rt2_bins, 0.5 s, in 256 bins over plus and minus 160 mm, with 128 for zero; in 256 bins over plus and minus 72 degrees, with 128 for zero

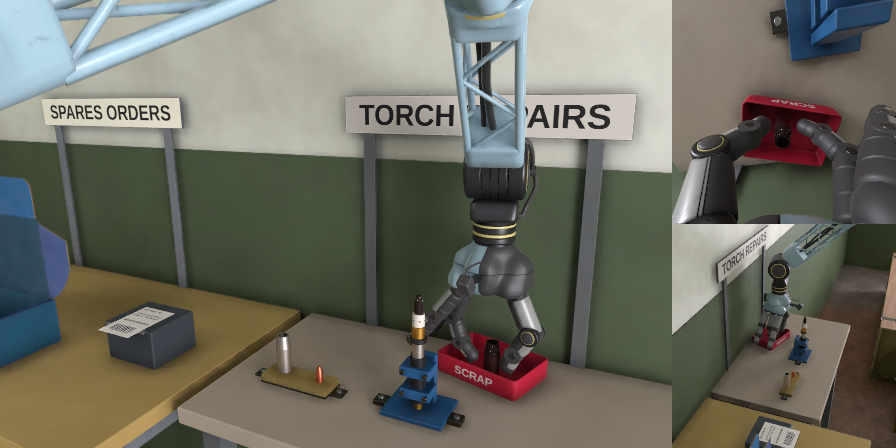R 841 186 47, 0 0 -100, -24 97 0, 35, tips 0 -30 175, 30 114 166, 0 28 178, -30 114 166. Camera 204 -315 456, 57 79 -25, 81 -59 -3

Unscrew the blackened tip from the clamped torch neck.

0 128 128 132 128 128 128 196 128 128 128 128 131 126 128 128 128 128 131 126
